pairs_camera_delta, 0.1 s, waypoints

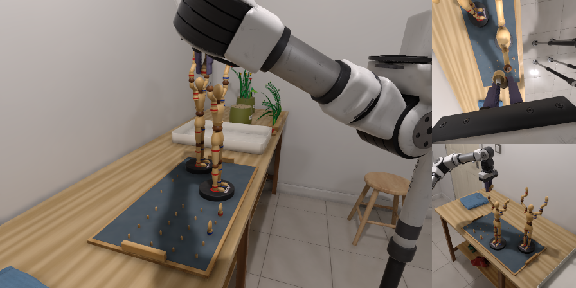R -32 -200 712, -1 94 34, 97 10 -23, 18. Base. Camera 486, 1 -94 -34

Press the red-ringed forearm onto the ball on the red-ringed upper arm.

position x=+16 y=+8 z=+9 rotation rx=-0.1 ry=+3.5 rz=+1.3 grip=-18 | base forward=+0 left=+0 turn_left=+0.0
